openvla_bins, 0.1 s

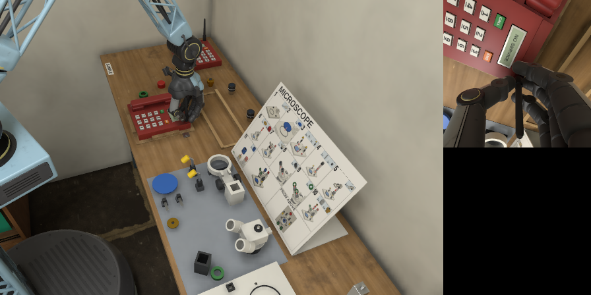R -129 -119 1303, -6 68 73, 70 -49 51, 8, tips 0 -14 175, 30 1 174, 0 17 179, -30 1 174. Base. Camera 933, 5 -69 -72

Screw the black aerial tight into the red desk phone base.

128 128 128 126 155 156 0 128 128 128 128 128 128 128 128 128 128 128 128 128 128 128
